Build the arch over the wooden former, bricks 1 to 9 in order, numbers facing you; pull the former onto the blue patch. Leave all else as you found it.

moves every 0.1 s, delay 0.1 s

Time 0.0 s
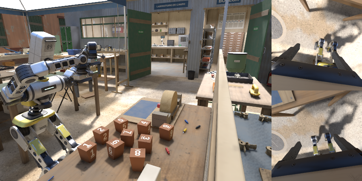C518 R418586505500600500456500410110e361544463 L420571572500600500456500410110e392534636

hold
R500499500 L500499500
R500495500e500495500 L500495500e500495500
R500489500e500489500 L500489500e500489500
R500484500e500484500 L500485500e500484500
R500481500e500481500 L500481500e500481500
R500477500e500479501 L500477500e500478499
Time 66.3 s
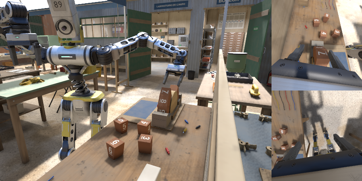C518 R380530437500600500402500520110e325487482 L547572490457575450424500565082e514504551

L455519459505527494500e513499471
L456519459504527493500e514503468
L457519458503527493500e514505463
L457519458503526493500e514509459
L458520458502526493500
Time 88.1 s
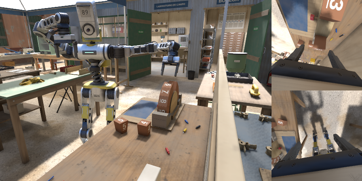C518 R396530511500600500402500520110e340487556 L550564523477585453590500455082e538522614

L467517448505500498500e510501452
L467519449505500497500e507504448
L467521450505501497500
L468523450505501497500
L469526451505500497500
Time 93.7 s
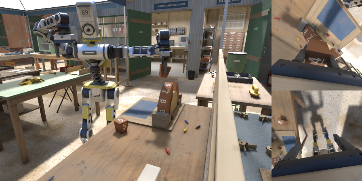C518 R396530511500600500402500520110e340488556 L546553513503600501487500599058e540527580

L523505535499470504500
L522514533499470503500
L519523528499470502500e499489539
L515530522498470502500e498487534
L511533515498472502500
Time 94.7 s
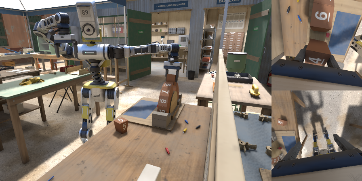C518 R396530511500600500402500520110e340488556 L561576534497600493411500546058e540523606

L500502501
hold
hold
hold
L500501501
L500505502
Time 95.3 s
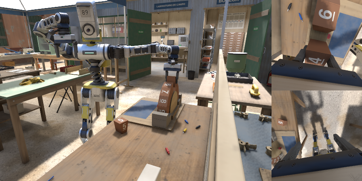C518 R396530511500600500402500520110e340488556 L561577534497600493410500543058e540523607

L501511504500500501500
L502514504
L502512504
L501507503
L500503502
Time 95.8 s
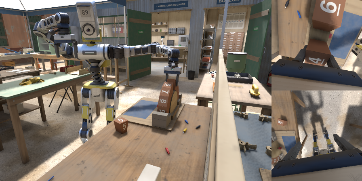C518 R396530511500600500402500520110e340488556 L562584536496600493410500543058e540523608

L500502501500500500524
hold
hold
hold
L500499500
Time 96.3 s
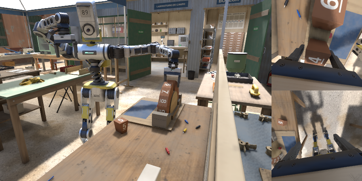C518 R396530511500600500402500520110e340488556 L562585536496600492410500543082e540523608

L500494500
L500486500
L501471501e500502501
L499459500
L491457494500501500500
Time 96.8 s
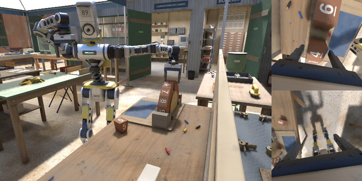C518 R396530511500600500402500520110e340487556 L562573536496600492410500543082e540523608

L481465486501503500500
L469482476501504500500
L459499468501505499500
L454510464501505499500
L453516463501505500500
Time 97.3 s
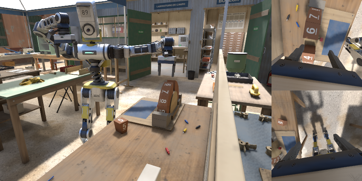C518 R396530511500600500402500520110e340487556 L545565523497600494413500549082e541523597

L454520463501506500500
L454521463501506500500
L454522463501505500500
L455522464501505499500
L455523464500506499500
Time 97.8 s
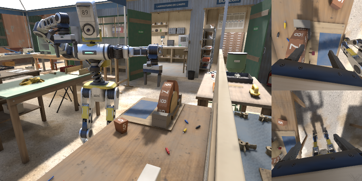C518 R396530511500600500402500520110e340487556 L520577503497600497418499558082e539528574

L455524464500506499500
L455525465501505500500e480515455
L455525465501505500500e475512454
L457526465500505499500
L458528466500505499500
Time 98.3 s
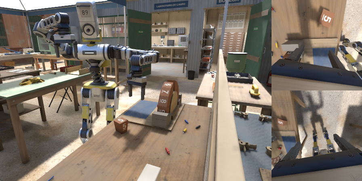C518 R396530511500600500402500520110e340488556 L495591483498600499425499566082e527536549

L461528469500505499500
L465528472500505499500
L473524479500504500500
L481519485500503500500
L490513491
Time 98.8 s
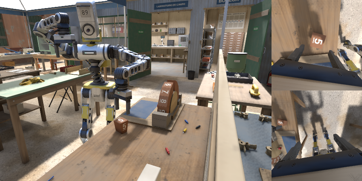C518 R396530511500600500402500520110e340488556 L478604470500600500430499572082e511543534

L495508496
hold
L500501500
hold
hold
L500506500500501500500
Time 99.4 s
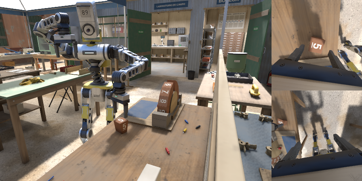C518 R396530511500600500402500520110e340488556 L477606469500600500430500572082e509544533

L501514500
L501525500
L501533500
L500534500
L500528500
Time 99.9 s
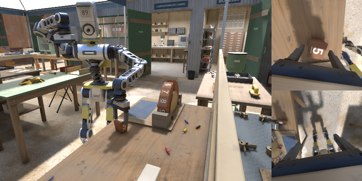C518 R396530511500600500402500520110e340488556 L477620469500600500431500573082e507549533

L500518500
L500510500500500500460
L500504500500500500460
L500501500500500500460
L500500500500500500490
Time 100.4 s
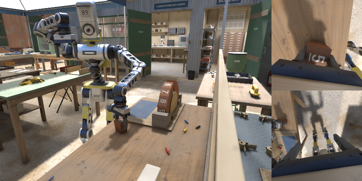C518 R396530511500600500402500520110e340488556 L477625469500600500431500573058e505552533

L500499500500500500490
L500494500500501500490
L501485500500502500500
L503470501500507500500
L507457504500513500500
L512452508500521500500
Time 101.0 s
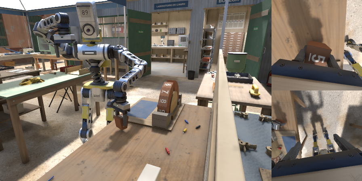C518 R396530511500600500402500520110e340488556 L479614470500600500439500580058e509547534

L518451513500527500500
L523453516500530500500
L526455518500530500500
L528458520501530500500
L530459521501531500500
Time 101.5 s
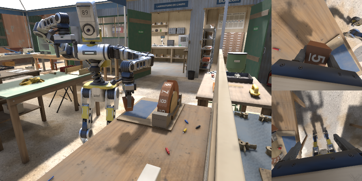C518 R396530511500600500402500520110e340488556 L491590479500600500489500599058e522537544

L532460522500531500500
L533462522500531500500
L533464523500531500500
L534465524500531500500
L536466524500531500500
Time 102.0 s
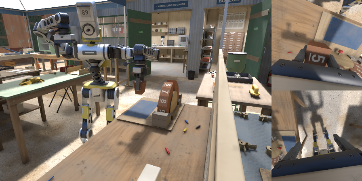C518 R396530511500600500402500520110e340488556 L509570491500600500546500589058e533530558

L536468525501531500500
L537470526501531500500
L538472526500531500500
L540475527500531500500
L541479528500531500500
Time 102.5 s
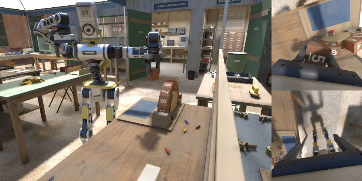C518 R396530511500600500402500520110e340488556 L530554505500600500587500549058e538527571

L542486529500531500500
L542494530500531500500
L539506528500531500500e504495532
L535518524500531500500
L526529518500530499500
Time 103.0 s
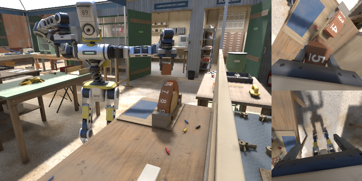C518 R396529511500600500402500520110e340487556 L552555520499600500600501493058e541525587

L518534513500527500500
L510531508500521500500
L505525504500516500500
L501516502500511500500
L500508501500506500500
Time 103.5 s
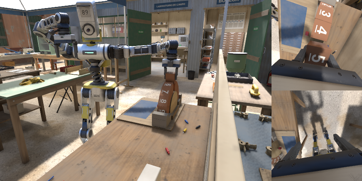C518 R396530511500600500402500520110e340487556 L557570524500600500591500458058e541524594

L500502500
L500500500
hold
hold
L499503501
L499509501
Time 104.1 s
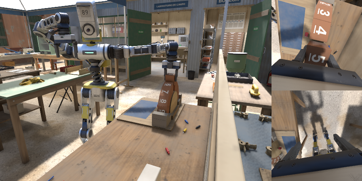C518 R396530511500600500402500520110e340487556 L557572524500600500590500457058e541524594

L499515501500499499500
L499519501
L499517501
L499513501
L500508500
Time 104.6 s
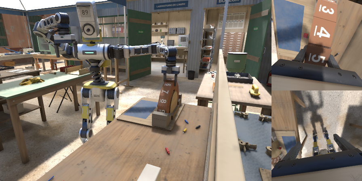C518 R396530511500600500402500520110e340487556 L557581525501600500590499457058e541523595

L500504500500500500524
L500503500
hold
hold
L500499500
L500494500
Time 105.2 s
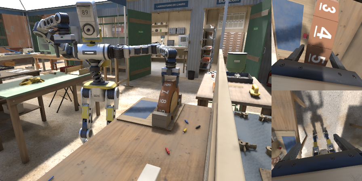C518 R396530511500600500402500520110e340487556 L557582525501600500590499457082e541523595

L500486500
L499471500500503500500e500502500
L498458500501506501497e500503496
L494450501503513501500e500502489
L490449501505519501500e500500482
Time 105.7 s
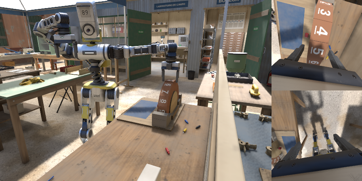C518 R396530511500600500402500520110e340488556 L556567525500600501587501451079e541524593

L484462501506519501500e499498484
L481477501505517500500e499494488
L480485501505516500500e499492491
L475492501505518500495e498485496
L466507501506523500500e498484500
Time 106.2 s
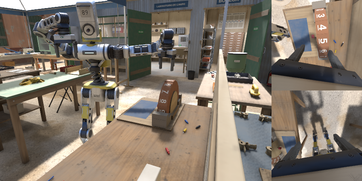C518 R396529511500600500402500520110e340487556 L547551525501600510566507425074e541520588

L462524502507527499500e497483498
L468539503507529498500e498488499
L477551505507529497495e499496496
L486556505507528497500
L495558505507528496497
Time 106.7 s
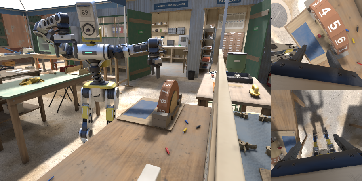C518 R396529511500600500402500520110e340487556 L531570527513597520522517404069e540516586

L502558505506529495500
L507556505504528495500
L511553505503526495500
L514546504503523495497
L512535503502518496500
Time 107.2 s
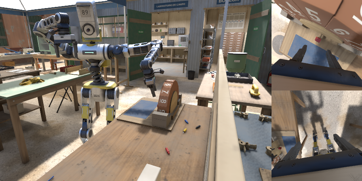C518 R396530511500600500402500520110e340487556 L534600530532593517474526407063e540520581

L509524502501512497500
L506514502500507498500
L503507501500504499500
L501503500
hold
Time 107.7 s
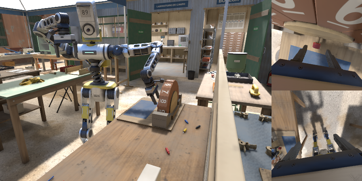C518 R396530511500600500402500520110e340487556 L537610531539591513459529414063e540521580

hold
hold
L502504501
L505510502
L508517503
L510522503
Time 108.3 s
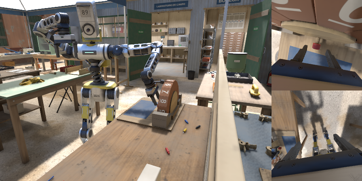C518 R396530511500600500402500520110e340487556 L539613531539591513460529413063e540522579

L510521503
L508518502
L505511501
L502506501
hold
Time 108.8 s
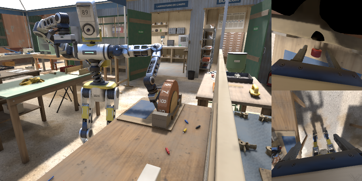C518 R396530511500600500402500520110e340487556 L543622532539591513460529413063e540525577

hold
L500500500500501501460
L500500500500501501460
L500500500500500500460
L500500500500500500470
